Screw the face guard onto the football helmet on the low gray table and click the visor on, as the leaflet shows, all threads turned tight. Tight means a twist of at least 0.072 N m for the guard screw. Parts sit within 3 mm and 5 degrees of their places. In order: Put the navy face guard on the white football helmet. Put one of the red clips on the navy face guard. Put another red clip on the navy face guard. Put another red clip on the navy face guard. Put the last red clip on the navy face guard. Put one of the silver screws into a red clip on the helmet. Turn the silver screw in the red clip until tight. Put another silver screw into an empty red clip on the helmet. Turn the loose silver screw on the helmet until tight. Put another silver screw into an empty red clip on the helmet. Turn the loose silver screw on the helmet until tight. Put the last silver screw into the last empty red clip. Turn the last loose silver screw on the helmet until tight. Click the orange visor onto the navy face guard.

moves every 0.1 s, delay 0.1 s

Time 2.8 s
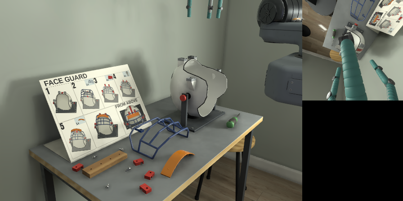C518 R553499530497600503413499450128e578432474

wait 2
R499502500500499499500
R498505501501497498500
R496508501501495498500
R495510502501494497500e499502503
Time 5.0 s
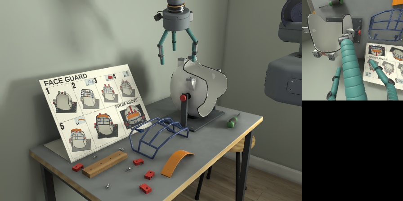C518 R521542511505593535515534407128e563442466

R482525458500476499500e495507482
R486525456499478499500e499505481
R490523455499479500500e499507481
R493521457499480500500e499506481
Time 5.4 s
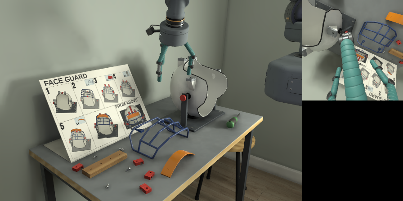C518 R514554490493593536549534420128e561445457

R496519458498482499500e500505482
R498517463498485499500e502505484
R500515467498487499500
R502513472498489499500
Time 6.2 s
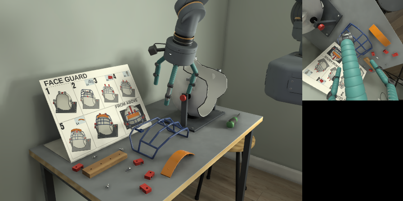C518 R514564468485595529572530437128e561448447

hold
hold
hold
R500499500500501501466
hold
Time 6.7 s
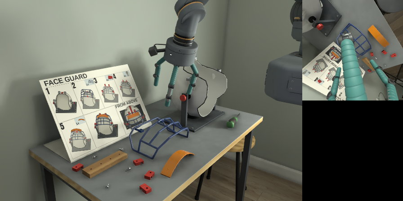C518 R514564468485594529572531438127e561448447

R501500500
hold
hold
hold
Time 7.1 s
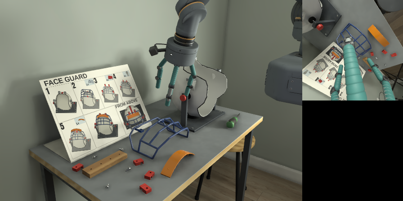C518 R514564468485594529571531437100e561448447

hold
hold
R500502500e501503500
R500508500e501509500
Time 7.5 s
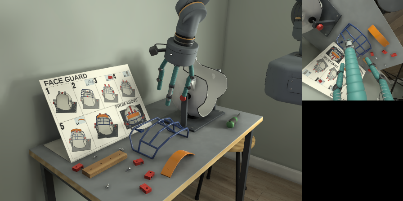C518 R514564468485594529571531437094e562449447

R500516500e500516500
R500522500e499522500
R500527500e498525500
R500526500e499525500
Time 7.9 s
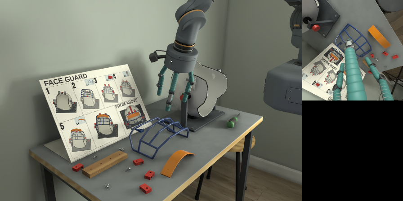C518 R514572468485594529572531437094e561458447

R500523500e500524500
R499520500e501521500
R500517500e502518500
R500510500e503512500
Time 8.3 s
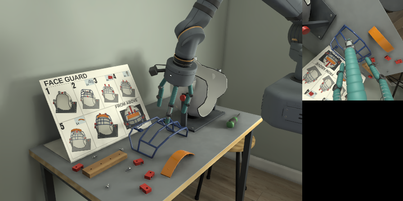C518 R514582468485594529572531437094e561467447

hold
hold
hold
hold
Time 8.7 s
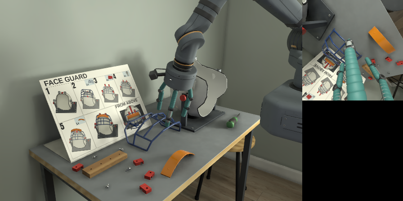C518 R514583468485594529571531437094e562468447

hold
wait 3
R499500503
R497499507500499500500
R492497517500498500500
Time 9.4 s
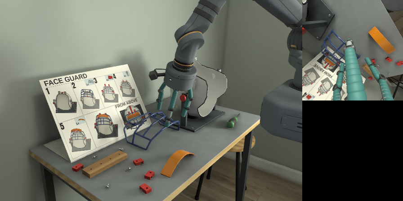C518 R513583469485594529572531437094e562468448

R487496526500498500500
R486497529500498499500
R488497526500497499500
R493497516
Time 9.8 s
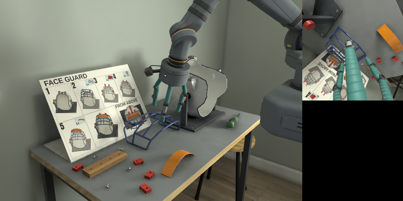C518 R508582479485595528574530440094e558469455

R497498507
hold
hold
hold
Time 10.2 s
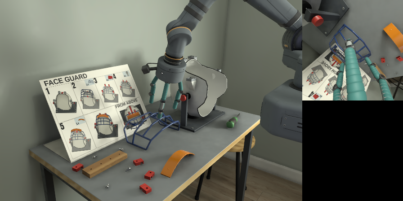C518 R507581482484595528575530441094e558469456

hold
hold
R500503501
R499506502
R498511504
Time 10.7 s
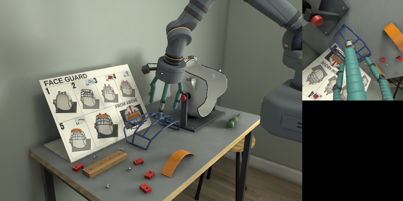C518 R507582483484595528575530441094e557470456

R498516505
R498519505500500501500
R497518505
R497517505
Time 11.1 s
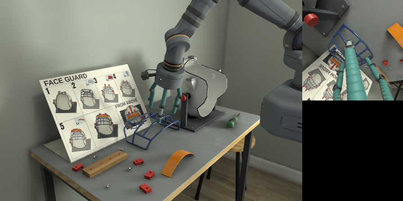C518 R506590485484595528575530441094e554475458

R497515505
R498510503
R499504501
R500501500
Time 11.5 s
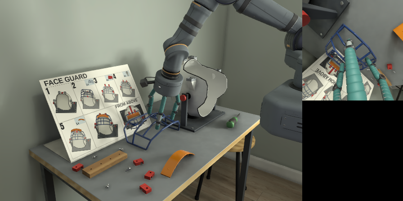C518 R505595486484595528575531441094e553479459

hold
R500500500
R500500500500500500470
hold
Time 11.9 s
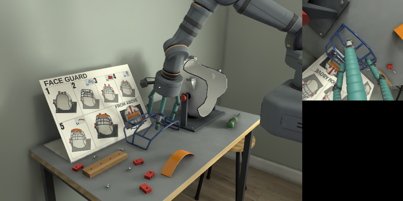C518 R505595486484594528574531441092e553479459

hold
hold
hold
hold
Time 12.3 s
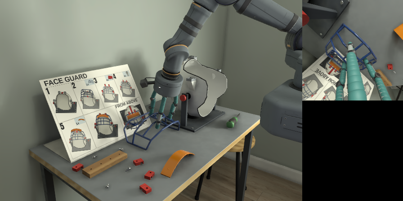C518 R505595486484594528574531441070e553479459

hold
hold
R500500500500500500493
R500498500500500500504
R500494500
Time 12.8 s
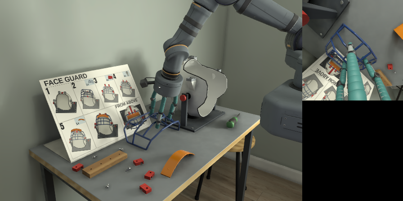C518 R505595486484594528574531441069e553479459

R500487500
R499482500500500500500
R499479500
R500481500
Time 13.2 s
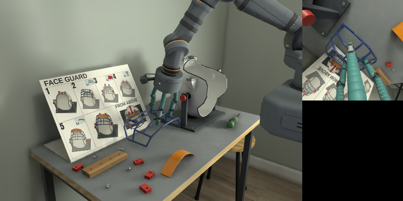C518 R505589486484595528575530441069e554474459

R500487500
R500493500
hold
hold
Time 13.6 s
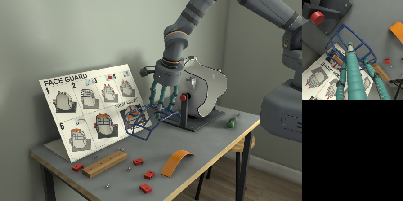C518 R505585486484595528575530441069e555472459

hold
hold
R500494500
R500486500
R500469500
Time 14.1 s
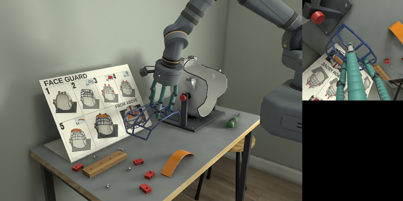C518 R505583487484595528575530441069e556470458

R500454500
R499443500
R499438500
R499435500
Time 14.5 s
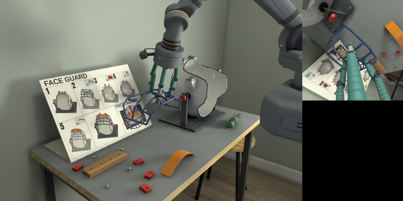C518 R505563487484595528575530441069e565458456

R500435500
R501436501
R504437504
R513442511
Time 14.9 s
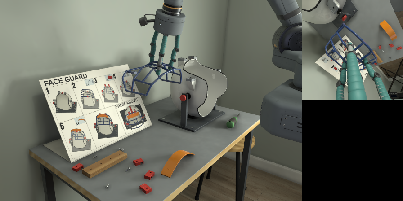C518 R506535487484595528575530440069e573450454

R523450519
R535463528500501501500
R543474534
R549483538501502500500
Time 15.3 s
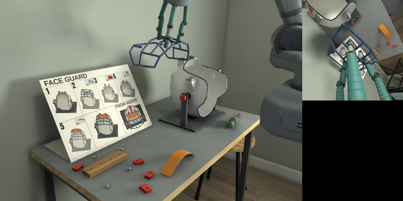C518 R517517496484595527574530440069e586446455

R550489539
R550495539
R549501538
R547512536
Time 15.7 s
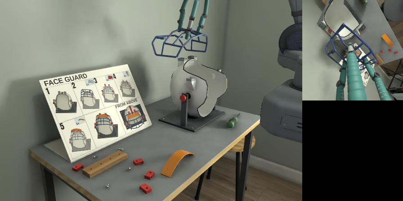C518 R539513512484595528574530439069e599445457

R541523532501502500500
R530530522e514505509
R519531513
R509522505
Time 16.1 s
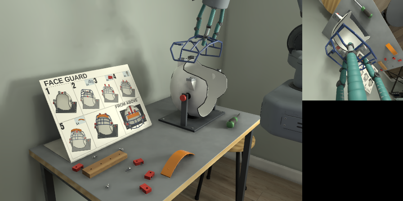C518 R555524524485595528573530438069e605447461

R502510501
hold
hold
hold
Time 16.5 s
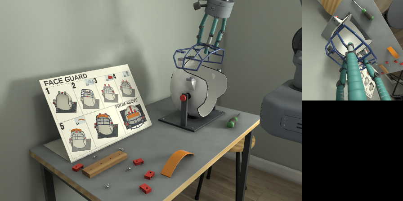C518 R556529525485595528573530438069e605447461

hold
R500499500
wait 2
R502500502
R504502505
R508505511
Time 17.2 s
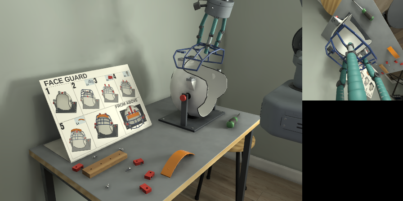C518 R557529526485595528573530438069e605447462

R511508516500501500500
R510510515
R508510512
R505510506
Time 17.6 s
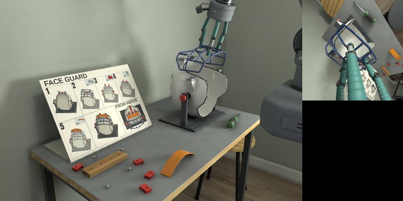C518 R560533532485595528572530438069e605449466

R502509501
R500506499
R500502499
R500500500
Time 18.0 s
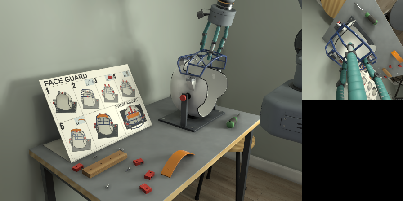C518 R561537533485595528572530438069e605449467

hold
hold
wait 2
R500501499
R500502499
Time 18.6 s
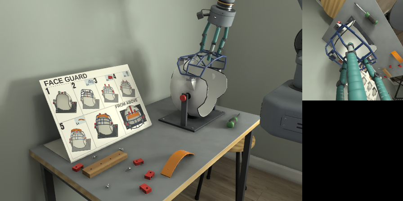C518 R561537533485595528572530438069e605450467

R500503500
R500504500
R501505499
R500503499
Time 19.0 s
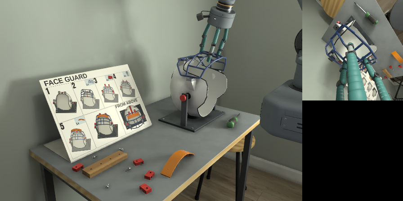C518 R561539533485595529572530438069e605450467

R500499500
hold
hold
hold
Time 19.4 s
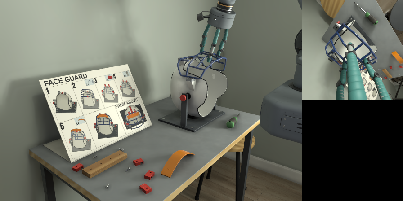C518 R561539533485595528572530438069e605450467

hold
hold
R500500499500500500515
hold
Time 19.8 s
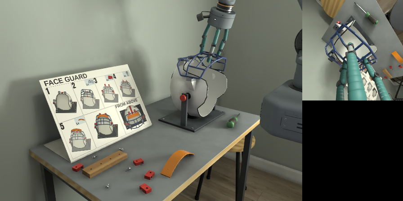C518 R561539533485595529572530438073e605450467

hold
R500500500
hold
hold
R500498500
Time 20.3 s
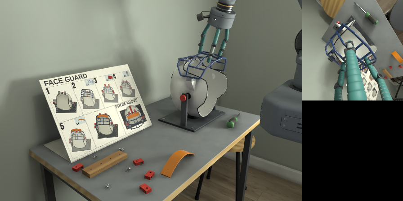C518 R561539533485595528572530438084e605450467

R501495499
R501494498
R501495498
R501492497
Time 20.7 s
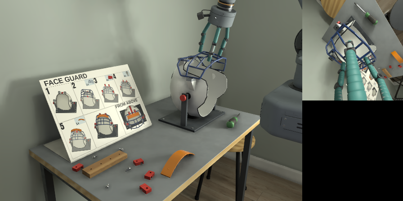C518 R562537532485595529572530438084e605449466

R501486494
R500477485500498500500
R496469474500496499500
R489471461499494499460
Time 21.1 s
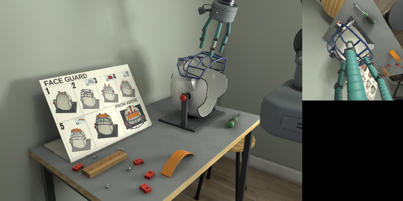C518 R562529528485595528573530439084e608446460

R480482451498493499460
R474495447498492500460
R469506445498491501463
R467515446497490502500
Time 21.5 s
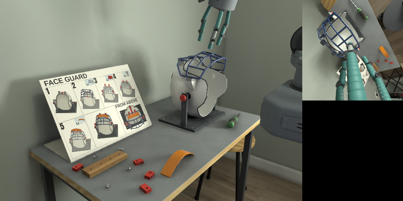C518 R553523507482595526580530447064e611444450

R465521446496490502500
R466524449496490502500
R466526449496490502500
R466528450496489501500
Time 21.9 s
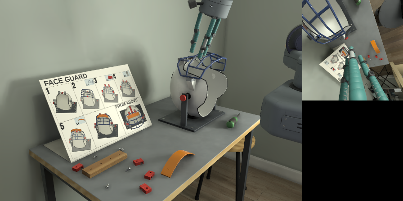C518 R538532484476595519586530458040e606444449

R466529452496489501500
R466531452497489501500
R468532454497490502500
R468535454497490502500e462509497
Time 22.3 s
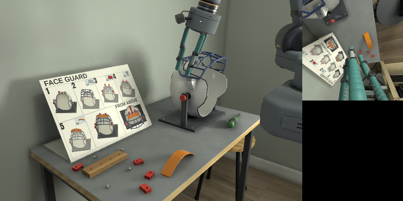C518 R523545464473596511591529472040e591445449

R468537455498489501500
R470539457498490501500
R471541459498490501500
R473544461499491498500
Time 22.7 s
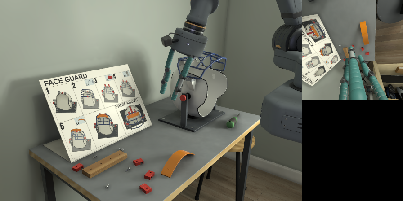C518 R510561445471596504594529485040e571452444

R475547464500491493500
R478552469500491489500
R483556474500492485500
R488554481500493485500
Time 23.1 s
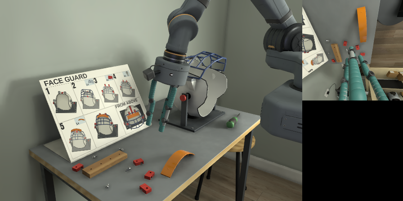C518 R500583430484599501599516498040e543466436

R493548487500494489500
R496534494499496494500
R499518498499498498500
R500507500
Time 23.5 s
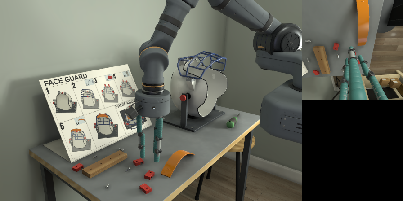C518 R497601425500600500600500505040e529479432

hold
R500500501500500500500
hold
hold
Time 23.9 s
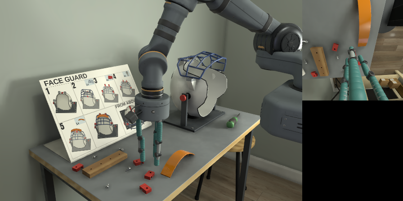C518 R497601425500600500600500506040e529479432

hold
R500503500
R501507500
R501513499500501500500
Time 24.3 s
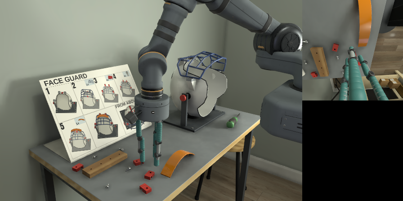C518 R497603425500600500600500506040e528480432

R502518499
R501519500500501500500
R500516500
R500510500
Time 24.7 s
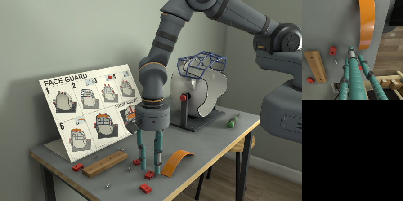C518 R497611425500600500600500504040e525486431

R500504500
hold
hold
R500500500500500500480
hold
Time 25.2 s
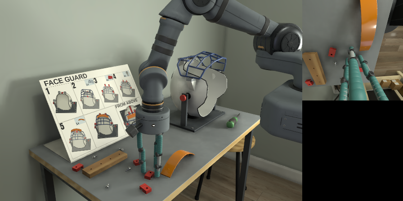C518 R497612425500600500600500504039e525486431

hold
hold
hold
hold
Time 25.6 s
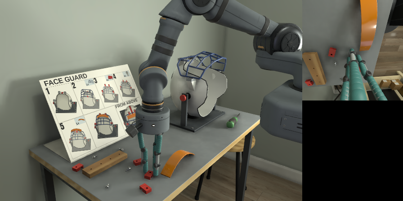C518 R497612425500600500600500504024e525487431

R500499500500500500495
R500497500
R501493500
R501486500
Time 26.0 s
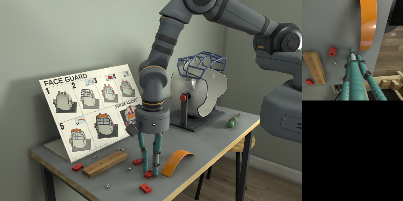C518 R497610425500600500600500504024e525485431

R500482500
R499486500
R500493500
R500497500
